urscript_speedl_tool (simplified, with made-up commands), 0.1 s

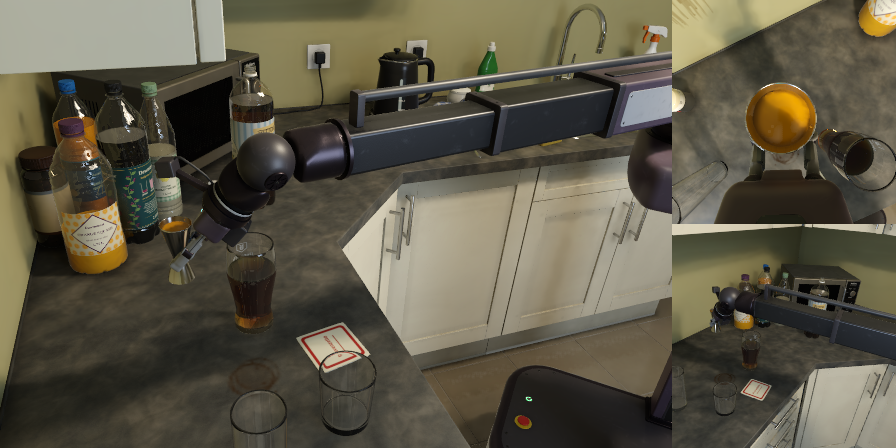R -202 436 660, -63 77 4, 7 0 100, 23. Camera 648, 2 50 87, 100 -3 0

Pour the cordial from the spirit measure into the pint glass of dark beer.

speedl(in_tool([-0.066, 0.024, -0.055, -0.26, 0.02, 0.20]), a=5)
rq_move(255)
